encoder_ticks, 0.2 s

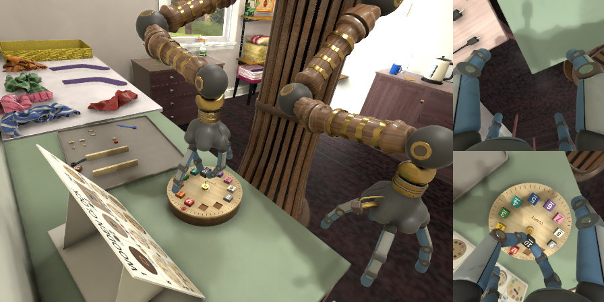R joints 30 68 -98 96 67 -85 -12, 647 -44 116, -1 -1 -100, 17 99 -1, 18, tips 0 -19 178, 118 0 176, 0 19 178, -119 0 176. L joints -30 45 78 98 -45 -104 33, 629 439 106, 0 0 -100, 0 -100 0, 195, tips 0 110 179, 110 0 179, 0 -110 179, -110 0 179. Torso joints 431. Base. Camera 1187 284 603, -76 -37 -54, -50 86 10
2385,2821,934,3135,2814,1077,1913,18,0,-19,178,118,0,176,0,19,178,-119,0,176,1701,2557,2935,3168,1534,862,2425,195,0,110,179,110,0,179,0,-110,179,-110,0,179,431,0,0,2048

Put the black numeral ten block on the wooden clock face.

2295,2815,945,3032,2815,1112,1836,3,0,-12,174,118,0,177,0,8,172,-118,0,176,1702,2557,2934,3168,1533,861,2424,195,0,110,179,110,0,179,0,-110,179,-110,0,179,430,0,0,2048
